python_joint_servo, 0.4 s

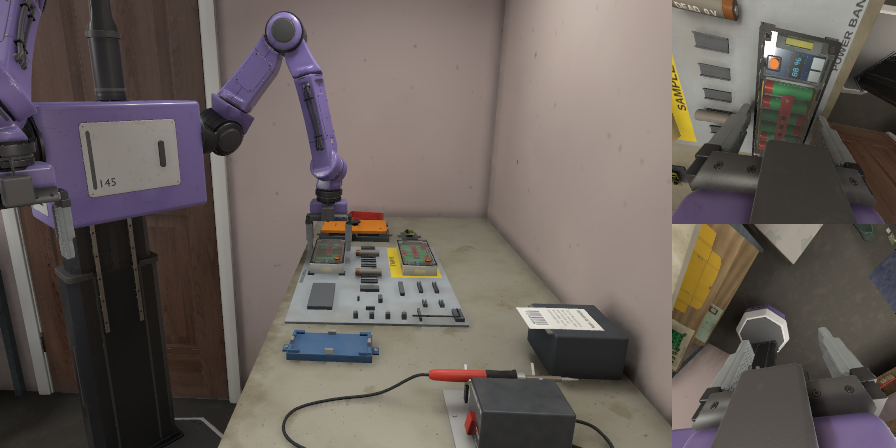R joints 169 -16 -13 122 40 -63 -8, 415 -280 229, 0 0 -100, 0 -100 0, 94. L joints 158 24 -34 136 -24 -17 -58, 290 420 49, 0 0 -100, -75 -66 0, 89. Torso joints 750. Base. Camera 1125 -410 439, -67 69 -27, 72 70 -1
right.servo_j([2.952, -0.285, -0.233, 2.121, 0.694, -1.093, -0.135])
right.gripper.move(0.094)
left.servo_j([2.764, 0.426, -0.589, 2.368, -0.419, -0.290, -1.005])
left.gripper.move(0.089)
torso.move(0.750)
base.move(0.000, 0.000, 0.000)

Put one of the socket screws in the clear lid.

right.servo_j([2.947, -0.284, -0.234, 2.117, 0.694, -1.093, -0.135])
left.servo_j([2.826, 0.342, -0.517, 2.362, -0.267, -0.414, -0.853])
left.gripper.move(0.086)
